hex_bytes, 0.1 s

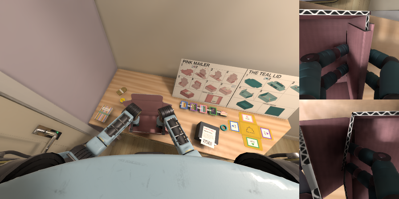R 85 746 227, 1 100 1, -100 1 8, 45, tips 18 -58 130, 19 3 130, -19 2 129, -19 -58 130. L -125 752 244, -18 98 1, -98 -18 7, 3, tips 19 13 129, 19 -6 127, -19 -7 127, -19 13 128. Base. Head 0 60. Camera 775, 0 86 50, 100 0 0

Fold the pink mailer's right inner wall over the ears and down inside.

8027FC809800800800C358008008008008008008008008008008008008048007FE800800800FFF800800800800800800800800800800800800800800800800800
